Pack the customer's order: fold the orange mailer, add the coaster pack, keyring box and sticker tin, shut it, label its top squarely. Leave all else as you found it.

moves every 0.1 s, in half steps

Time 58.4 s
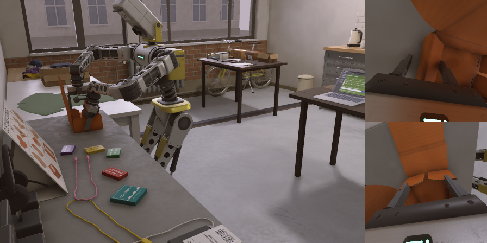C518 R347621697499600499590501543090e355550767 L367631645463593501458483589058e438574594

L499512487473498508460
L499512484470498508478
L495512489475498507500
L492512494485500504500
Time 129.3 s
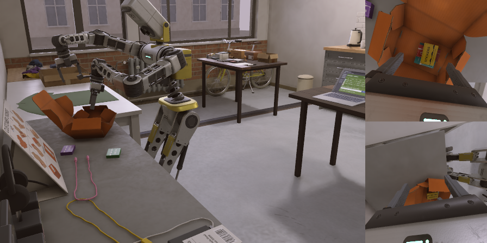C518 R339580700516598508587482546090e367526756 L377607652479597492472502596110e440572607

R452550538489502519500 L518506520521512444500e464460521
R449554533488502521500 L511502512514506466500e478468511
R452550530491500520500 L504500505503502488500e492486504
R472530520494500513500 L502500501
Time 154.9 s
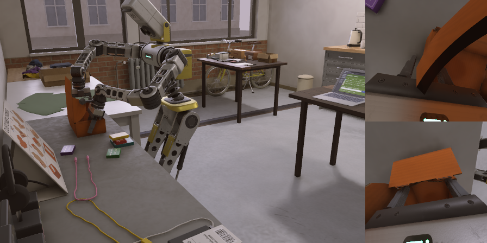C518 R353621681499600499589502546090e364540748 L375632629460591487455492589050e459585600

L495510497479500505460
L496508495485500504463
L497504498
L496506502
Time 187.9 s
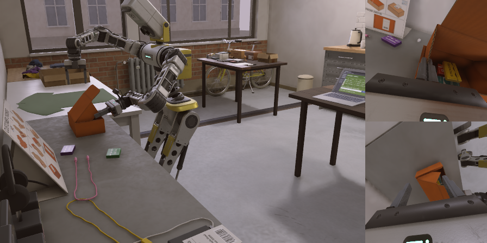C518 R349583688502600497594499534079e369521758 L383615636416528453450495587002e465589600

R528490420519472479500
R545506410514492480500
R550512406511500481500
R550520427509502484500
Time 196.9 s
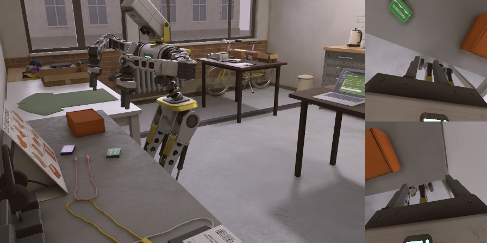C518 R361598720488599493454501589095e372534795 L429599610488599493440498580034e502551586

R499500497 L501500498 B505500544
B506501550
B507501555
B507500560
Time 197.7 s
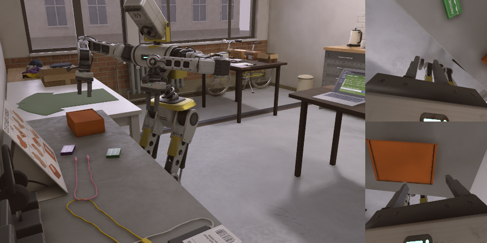C518 R361598675491599489426501568095e346534750 L464599597491599489416498554034e541551600

L502500501 B509500579
R500500500 B510501581
B510501582
B510501583
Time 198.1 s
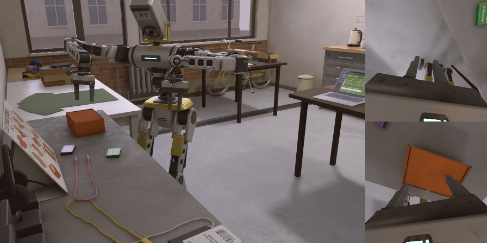C518 R370598647494599488412501548095e337534715 L490599596494599488405498532034e563551618

B510501584
L500500500 B510501585
B510501584
B510501583
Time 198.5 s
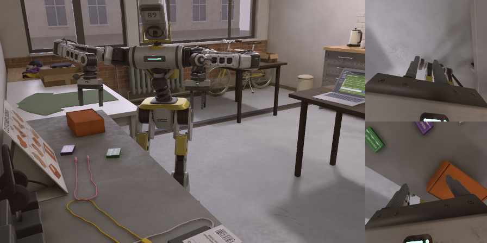C518 R388598620498599487403501524095e338534678 L516599601497599486400498507034e581551641

B510500582
B510500580
B509501577
B509501574
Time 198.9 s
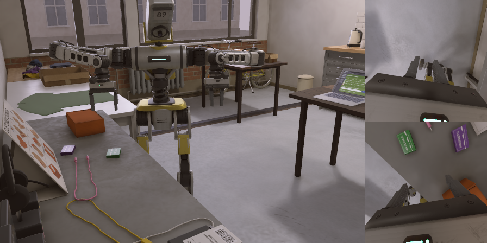C518 R409598599501599486400501499095e347534644 L538599612501599486402498482034e592551667

B509500571
B508500567
B507501562
L500500500 B507501557
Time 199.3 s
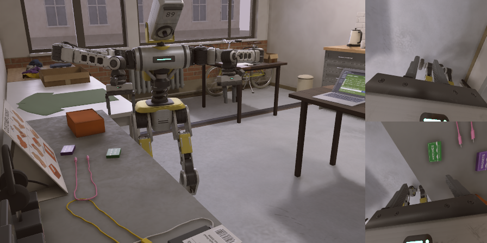C518 R431598587504599487402501479095e362534617 L555599625503599487407498463034e597551690

B507500552
B506500547
R497500501 B505500542
L500500500 B504500536
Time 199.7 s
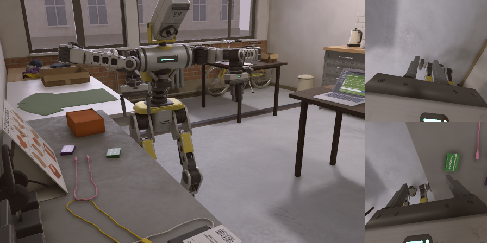C518 R448598580506599487406501465095e375534601 L565599636505599487414498449034e597551707

B503500529
B502500522
B502500516
R497500501 L498500499 B502500509
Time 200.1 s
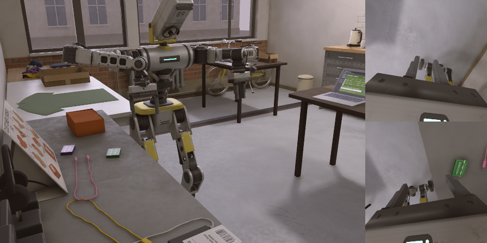C518 R457598578507599488409501458095e382534593 L569599643506599488418498443034e596551715

hold
B505500500
B512500500
B520500500
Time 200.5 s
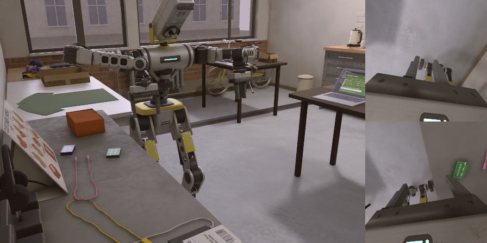C518 R458598576507599488409501458095e383534591 L570599641507599488418498443034e597551713

B528500500
B535500501
B541500501
B547500500
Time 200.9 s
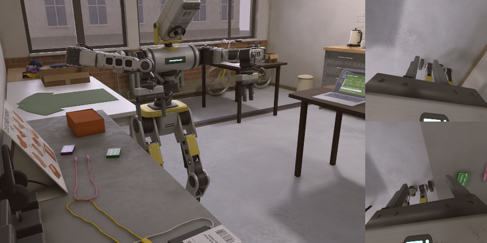C518 R466598564507599488409501458095e391535578 L578599629506599488418498443034e604551701

B553500500
B558500500
B562500500
B566500500
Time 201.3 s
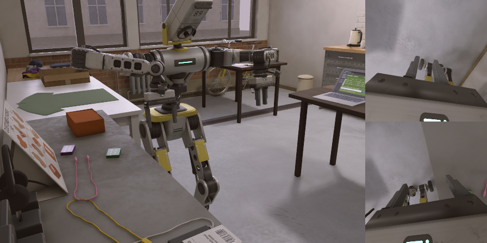C518 R478598542507599488409501458095e403535557 L590599607506599488418498443034e616551679

B568500500
B570500500
B571500501
B571500501
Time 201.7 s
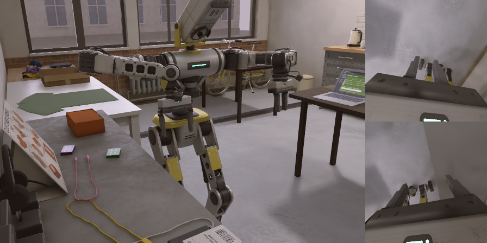C518 R493598516507599488409501457095e418534530 L606599581506599488418498443034e632551653

B571500500
B570500500
B567500500
B564500500
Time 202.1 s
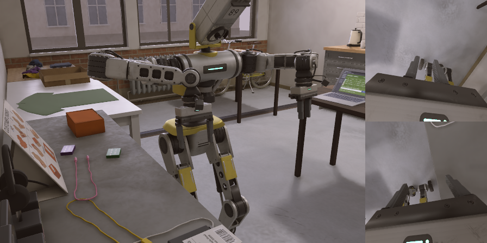C518 R509599489507599488410501457095e434534504 L621599554506599488418498443034e647551627

B560500500
B555500501
B550500500
B545500500
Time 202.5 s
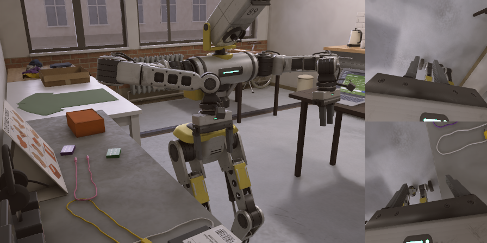C518 R521598468507599488410501457095e446534483 L633599533506599488418498442034e659551605

B538500500
B531500500
B524500500
B517500500
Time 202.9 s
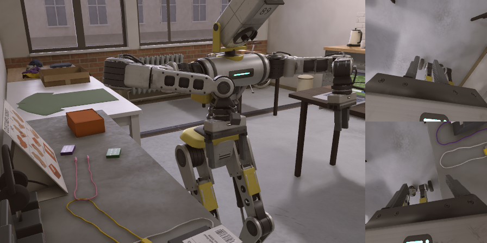C518 R528598456507599488410501457095e453534470 L641599521506599488418498442034e667551593

B509500500
B504500497
B505500486
B510500470
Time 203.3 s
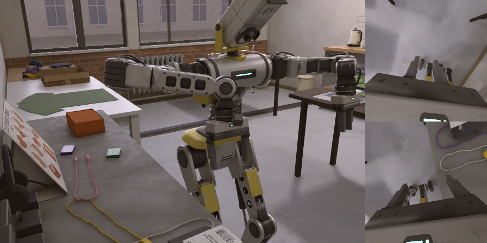C518 R528598453507599488409501459095e453534469 L641599517506599487417498444034e668551588

L501500496 B516500454
B520499443
R498500499 L499500497 B523499435
R497500501 L498500499 B523499432
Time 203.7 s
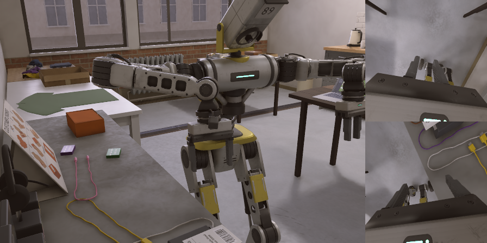C518 R513598449505599487403501474095e442535477 L635599493504599487409498458034e674551559

B523499434
B520499441
B516499452
B511499466
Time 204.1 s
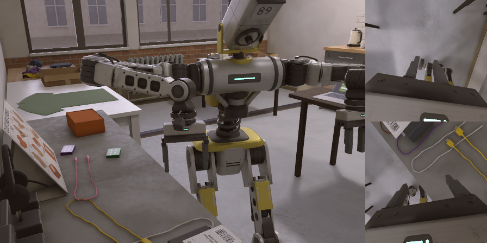C518 R497598448502599486400501492095e432535488 L624599469502599487403498475034e674551527

R502500501 B506499483
R503500499 L502500501
L503500502
hold
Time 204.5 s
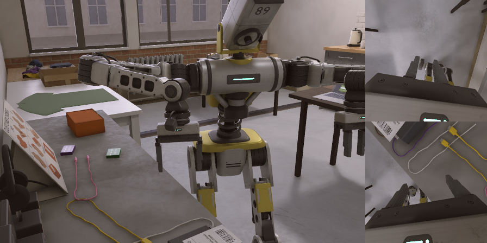C518 R494598448502599486400501495095e430535490 L622599465501599486402498478034e674551522

hold
hold
L465506473482528490500
L431512448465558481500
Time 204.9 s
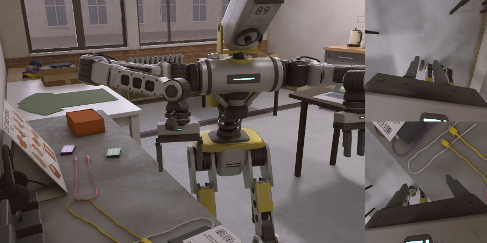C518 R494598448502599486400501495095e430535490 L620599463503598481401500486034e673552520

L414514438459568479500
L411512439459568479500
L411510439457568478500
L410510441457570478500e467518449
